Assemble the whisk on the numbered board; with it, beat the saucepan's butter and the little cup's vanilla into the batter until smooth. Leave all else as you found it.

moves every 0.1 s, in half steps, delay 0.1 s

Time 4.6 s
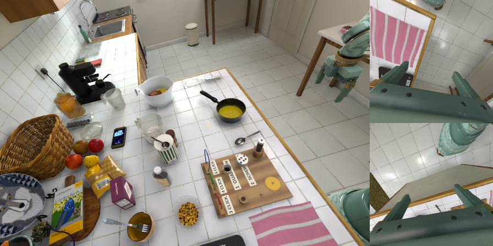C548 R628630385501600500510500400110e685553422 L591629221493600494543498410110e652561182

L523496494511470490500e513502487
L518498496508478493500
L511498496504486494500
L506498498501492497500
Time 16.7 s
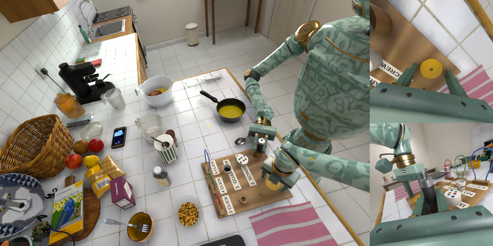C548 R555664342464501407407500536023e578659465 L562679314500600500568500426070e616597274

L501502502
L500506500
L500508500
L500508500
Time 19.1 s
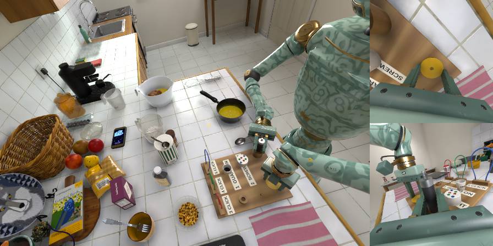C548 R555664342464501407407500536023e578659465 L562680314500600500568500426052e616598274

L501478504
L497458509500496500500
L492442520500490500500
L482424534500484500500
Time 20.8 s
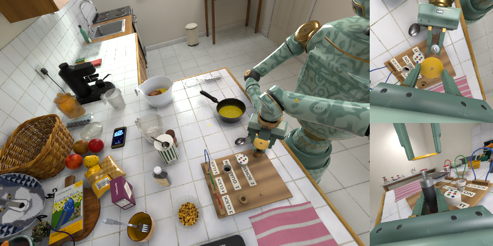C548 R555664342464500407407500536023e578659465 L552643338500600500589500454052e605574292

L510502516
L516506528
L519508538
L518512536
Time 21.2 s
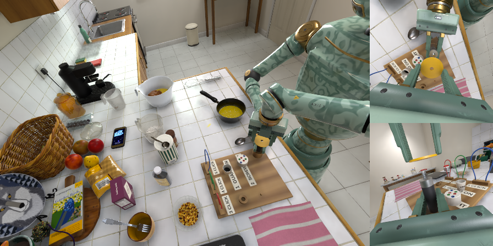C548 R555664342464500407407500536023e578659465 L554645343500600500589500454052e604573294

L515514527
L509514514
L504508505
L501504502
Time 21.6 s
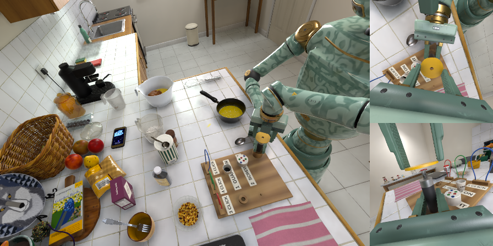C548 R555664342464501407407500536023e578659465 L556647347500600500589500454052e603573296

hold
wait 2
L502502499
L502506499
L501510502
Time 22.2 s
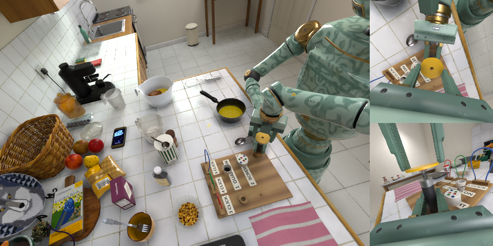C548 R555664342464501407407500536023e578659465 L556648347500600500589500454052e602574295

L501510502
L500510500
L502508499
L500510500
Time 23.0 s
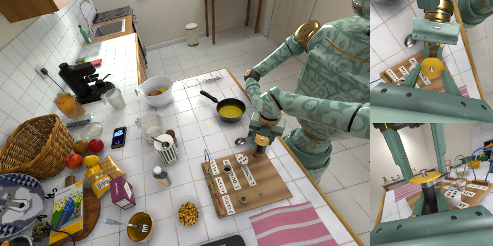C548 R555664342464501407407500536023e578659465 L556652347500600500589500454052e601576295

L500498500
L500496500
hold
hold
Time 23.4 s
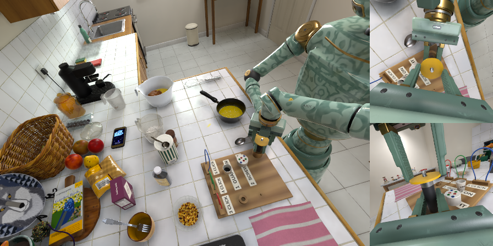C548 R555664342464500407407500536023e578659465 L556652347500600500589500454052e601576295

hold
hold
L502500499500500500514
hold
hold
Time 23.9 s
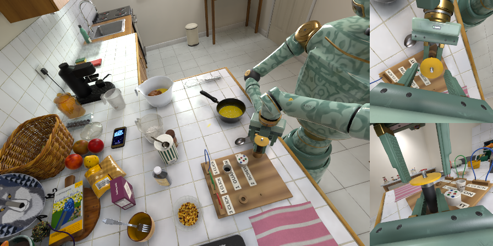C548 R555664342464501407407500536023e578659465 L556653347500600500589500454066e601576295

L500492500
L500482500
L494464489
L485448475500500500503
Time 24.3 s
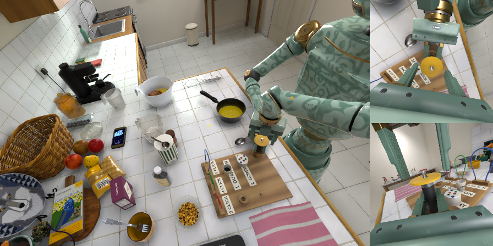C548 R555664342464500407407500536023e578659465 L556649346500600500589500454066e602575295

L472450461
L463464451
L455500460
L453540478
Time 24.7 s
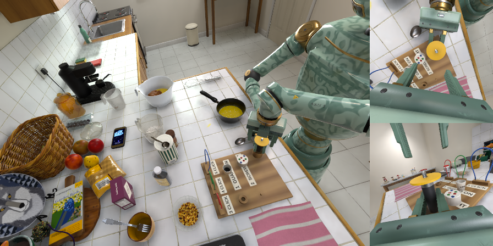C548 R555664342464501407407500536023e578659465 L549642338500600501589500454069e604574294

L453574497
L456588508499498503500
L466580511
L476558510
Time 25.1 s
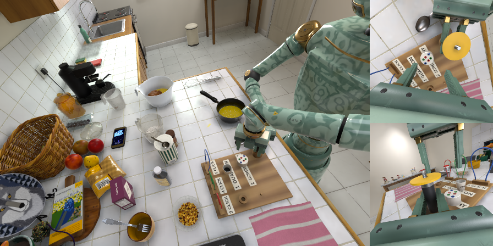C548 R555664342464501407407501536023e578659465 L540656338500600500589500454069e598582297

L487532504
L495514504
hold
hold
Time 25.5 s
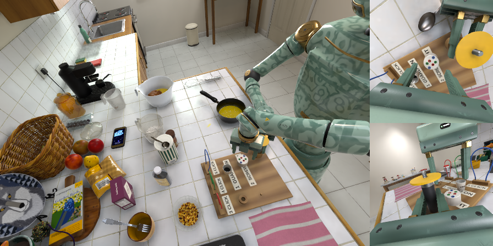C548 R555664342464500407407500536023e578659465 L538663339500600500589500454069e594587300

L500500500
L500508500
L501520502
L501538502500502500500
L501550502
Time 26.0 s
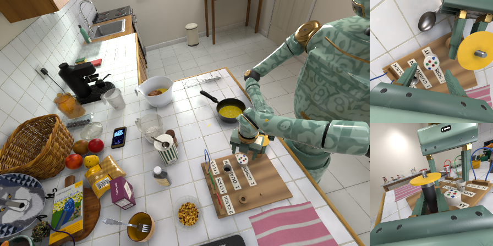C548 R555664342464501407407500536023e578659465 L537665339500600500589500454069e594590300

L501554502
L501550502502500499500
L501538502
L500522500500500500500
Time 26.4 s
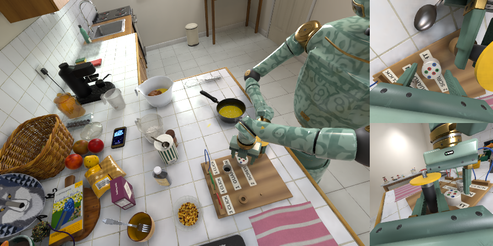C548 R555664342464501407407500536023e578659465 L537676339500600500589500454069e592596300

L501510502
hold
hold
L500498500500500500460
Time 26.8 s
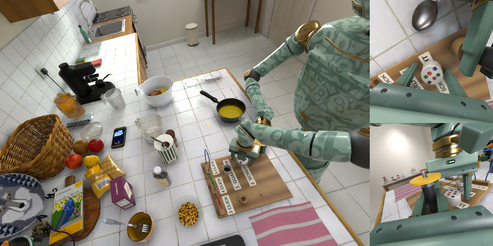C548 R555664342464501407407500536023e578659465 L537679340500600500589500454069e592597301

L500498500500500500460
L502500499500500500460
L502500499500500500490
L502500499500500500490
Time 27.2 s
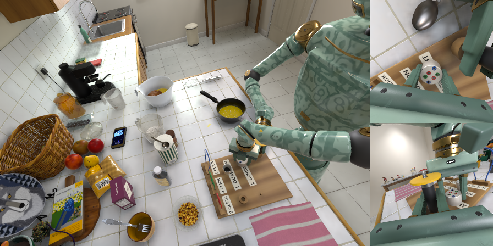C548 R555664342464500407407500536023e578659465 L537679339500600500589500454047e592597301

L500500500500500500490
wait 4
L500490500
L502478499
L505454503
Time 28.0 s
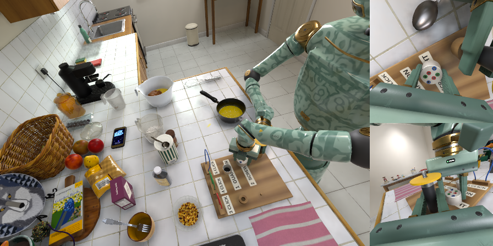C548 R555664342464501407407500536023e578659465 L537677339500600500589500454047e592596301

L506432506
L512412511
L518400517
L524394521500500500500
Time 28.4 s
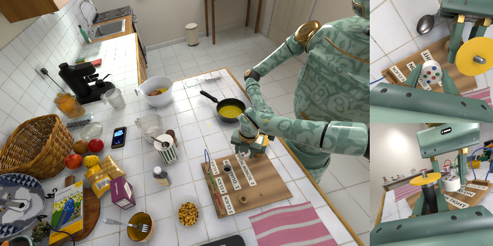C548 R555664342464500407407500536023e578659465 L540660342500600500589500454048e595586299

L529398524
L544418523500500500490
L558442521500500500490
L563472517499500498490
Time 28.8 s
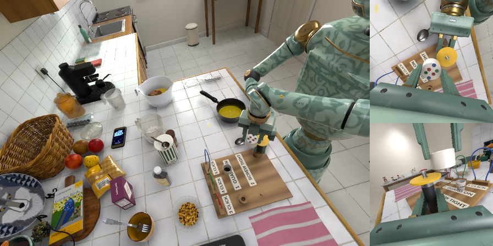C548 R555664342464500407407500536023e578659465 L548643346499600500589501453046e601574298

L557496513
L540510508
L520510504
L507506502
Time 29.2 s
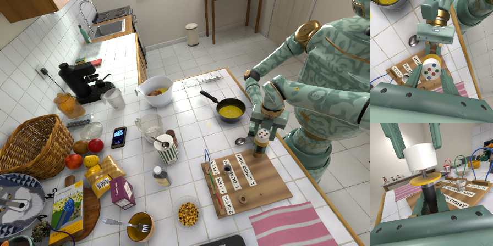C548 R555664342464501407407500536023e578659465 L557643348500600500589500454046e603572296

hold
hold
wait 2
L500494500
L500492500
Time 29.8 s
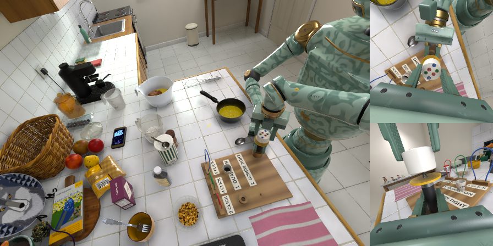C548 R555664342464501407407500536023e578659465 L557643348500600500589500454046e603572296

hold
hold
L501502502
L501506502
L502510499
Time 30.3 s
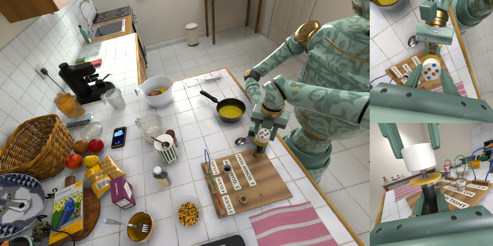C548 R555664342464501407407500536023e578659465 L557643348500600500589500454046e603572296

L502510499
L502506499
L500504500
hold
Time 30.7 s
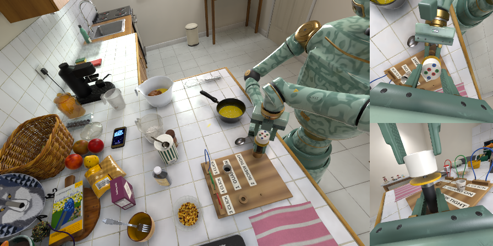C548 R555664342464501407407500536023e578659465 L557645348500600500589500454046e603573296

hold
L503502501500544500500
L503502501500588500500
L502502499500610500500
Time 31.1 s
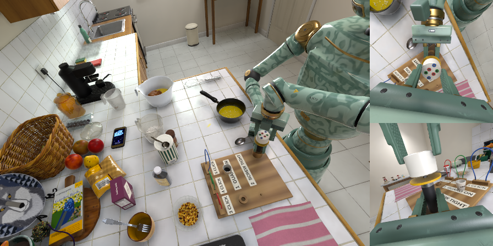C548 R555664342464500407407500536023e578659465 L557645348499600500571500430046e602576294

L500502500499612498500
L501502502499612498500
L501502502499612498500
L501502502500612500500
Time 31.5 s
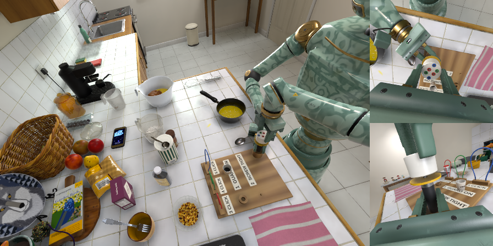C548 R555664342464500407407501536023e578659465 L557645348500600500499500400046e601584292

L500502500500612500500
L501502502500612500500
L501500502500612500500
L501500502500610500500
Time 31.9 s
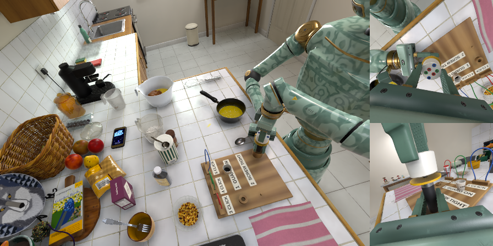C548 R555664342464500407407501536023e578659465 L557645348500600500427500431046e600591290

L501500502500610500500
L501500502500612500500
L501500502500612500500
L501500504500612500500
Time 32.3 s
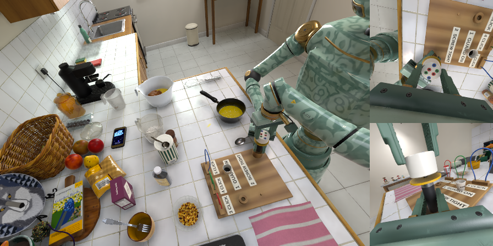C548 R555664342464500407407501536023e578659465 L557645348500600500400500504046e599599290

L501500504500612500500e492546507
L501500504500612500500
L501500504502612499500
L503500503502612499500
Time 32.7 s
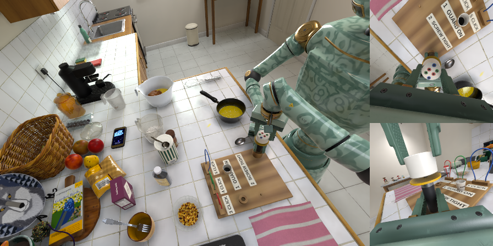C548 R555664342464500407407501536023e578659465 L557645348500600499433500574046e597607292

L503500503502612499500
L503500503502612499500e499526504
L503500503502612499500e499512503
L503500503502612499500e500504500
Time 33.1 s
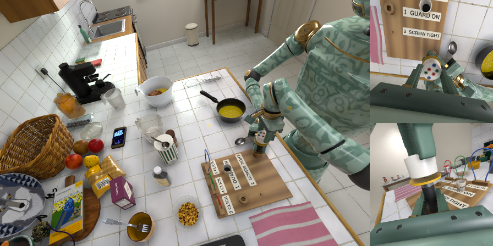C548 R555664342464500407407500536023e578659465 L557645348499600500507500600046e597612293

L503498503502612499500e500502500
L503498503500612500500e499502503
L503498503500612500500e500502500
L503498503501612497500
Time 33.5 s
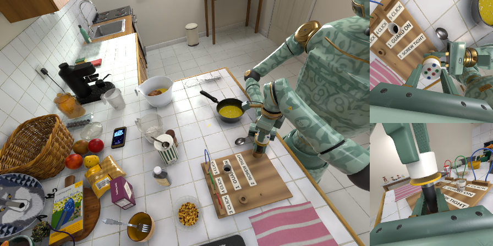C548 R555664342464500407407500536023e578659465 L557645348499600499577501564046e597612293

L503498501501612497500
L503498501501612497500
L503498503502604499500
L503498503502566499500
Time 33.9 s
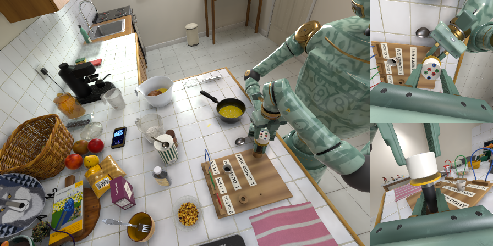C548 R555664342464500407407500536023e578659465 L557645348499600500600501491046e596618295

L501498502502526499500
L501498502
L503498501500500500500
hold
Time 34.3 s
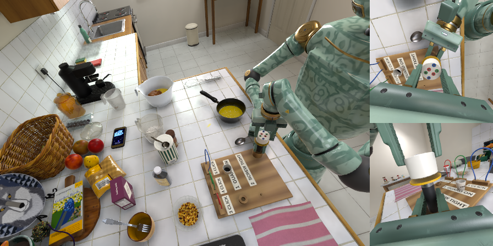C548 R555664342464500407407500536023e578659465 L557645348499600500598500480046e596619295

hold
L501498502500500500512
hold
hold
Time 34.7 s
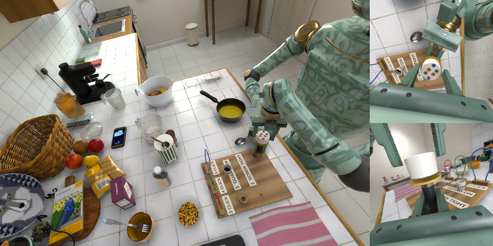C548 R555664342464501407407500536023e578659465 L557645348499600500598501480058e596619295

hold
L502500499502492499500
L502500499502456499500
L500498500500416500500
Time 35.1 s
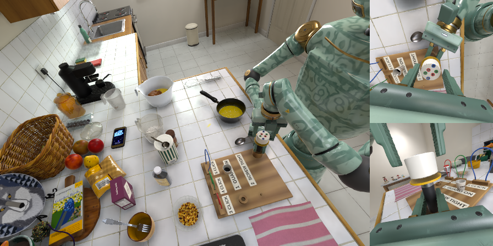C548 R555664342464501407407500536023e578659465 L557645348500600501600500492058e596618295

L500498500500394500500
L500498500500390500500
L501500497500390500500
L500498500500388500500
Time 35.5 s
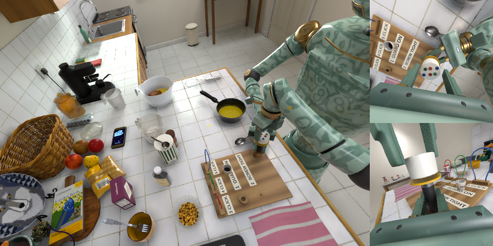C548 R555664342464501407407500536023e578659465 L557645348500600500576500565058e597609292

L500498500500388500500e504466494
L500498500500390500500
L502500499501390502500
L500500500501390502500
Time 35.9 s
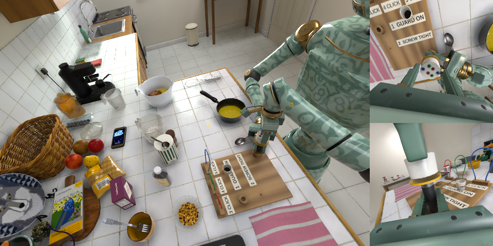C548 R555664342464501407407500536023e578658465 L557645348500600500506500600058e598601291

L500498500500390500500
L500498500500390500500
L502498499500390500500
L502498499501390502500
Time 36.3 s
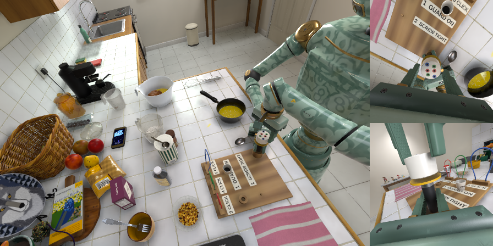C548 R555664342464501407407500536023e578658465 L557645348500600500432500574058e599593291

L500498500501390502500
L500500500502390499500
L499500498502390499500
L500498500500390500500
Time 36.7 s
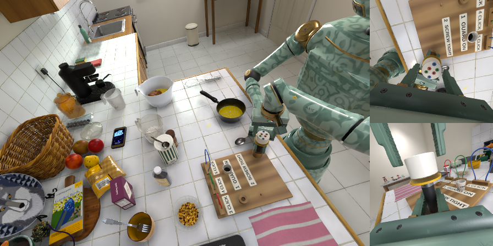C548 R555664342464501407407500536023e578658465 L557645348500600500400500502058e601585291

L502498499500390500500
L502498499500390500500
L500498500501390502500
L500498500501390502500
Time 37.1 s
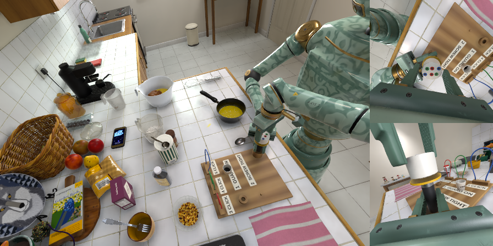C548 R555664342464501407407500536023e578658465 L557645348500600500429500430058e602577294

L500500500500390500500
L500498500500390500500
L500498500501390502500
L502498499501388502500
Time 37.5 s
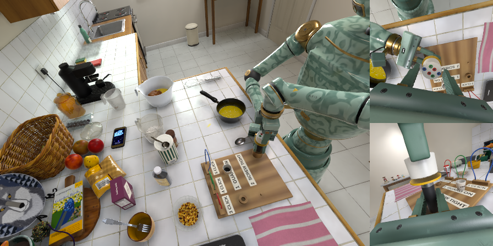C548 R555664342464500407407500536023e578659465 L557645348499600500501500400058e604569298

L502500499503390501500e506480511
L500498500502390499500e501502497
L499500498502390499500e499504498
L500498500500390500500e501494504
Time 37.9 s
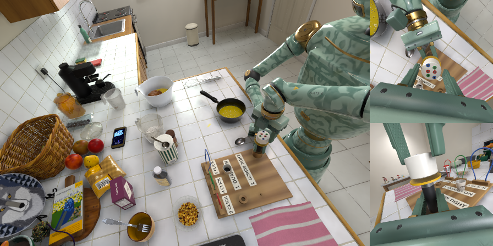C548 R555664342464501407407500536023e578658465 L557645348500600500572500431058e604567299

L501498502501390502500e503486509
L500498500501396502500
L501500497500434500500
L502500499500474500500
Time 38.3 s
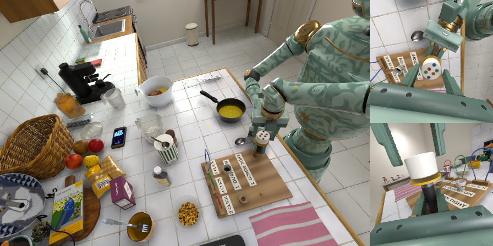C548 R555664342464501407407500536023e578659465 L557645348500600500600500492058e605563302

hold
L500500500500500500460
L500498500500502500460
L500498500500502500460
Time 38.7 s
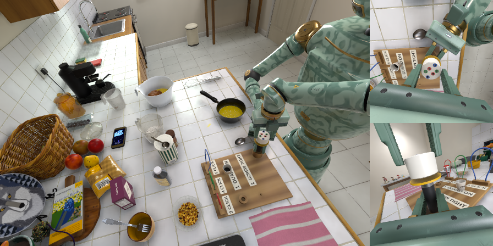C548 R555664342464501407407500536023e578659465 L557645348500600500600500494046e605563302

L502498499500500500490
L500498500500500500490
L500500500500500500490
L500504500500508500500
L503504501498546501500
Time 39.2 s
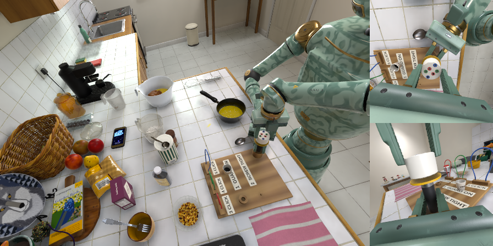C548 R555664342464501407407500536023e578659465 L557645348500600500600500492046e605563302

L503504501500588500500
L500504500500608500500
L500504500499614498500
L501504502499614498500
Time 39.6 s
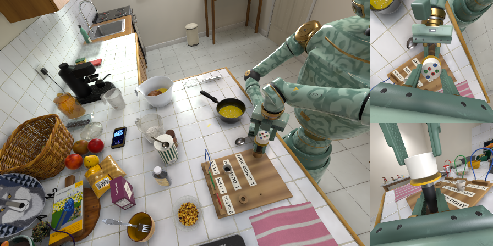C548 R555664342464500407407500536023e578659465 L557645348500600500571500430046e603571297

L503504501500614500500
L502504499500614500500
L502504499499616498500
L501504502499616498500
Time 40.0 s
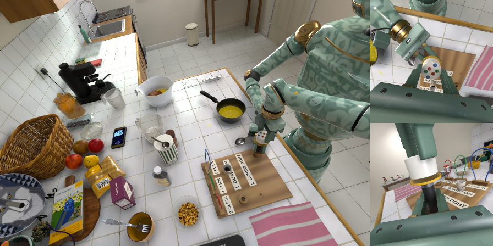C548 R555664342464500407407500536023e578659465 L557645348499600500497500400046e602579293

L501502502499616498500
L503502501500614500500
L503502501500614500500
L503502501500614500500
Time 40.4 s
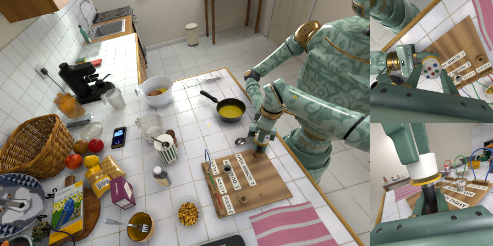C548 R555664342464500407407500536023e578659465 L557645348499600500425500434046e600587291

L501502502499614498500
L501502502499614498500
L501502502500614500500
L503502501500614500500
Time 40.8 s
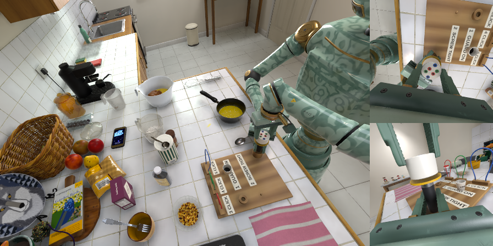C548 R555664342464500407407501536023e578659465 L557645348500600500401500510046e599595290

L503502501500614500500
L501502502500614500500e494548502
L501502504500614500500
L501502504500614500500
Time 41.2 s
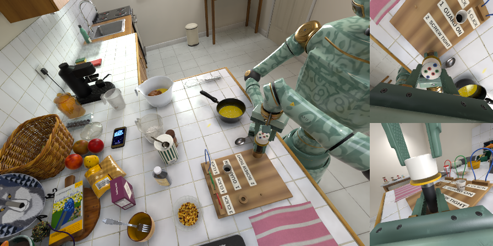C548 R555664342464500407407500536023e578659465 L557645348500600500439500579046e598604291

L503502503502614499500
L503502501502614499500
L503500501502614499500
L501500504502614499500e498528507
